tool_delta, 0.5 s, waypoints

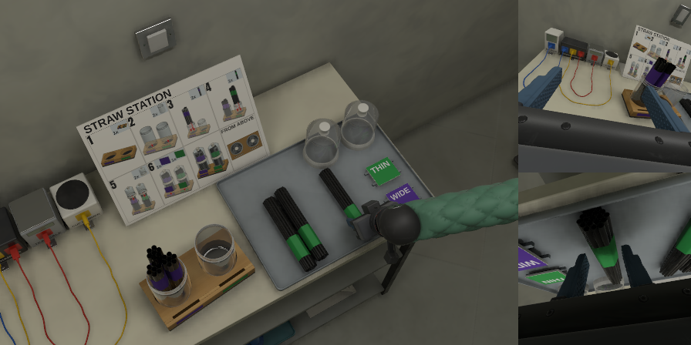R 226 1363 614, -26 85 47, -87 0 -48, 46. L -314 1162 113, -42 12 90, 90 -8 43, 110. Base. Camera 1407, -1 88 48, 100 2 0

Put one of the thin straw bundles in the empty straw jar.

R511501516500500500500 L500500500500500500500 B500500500
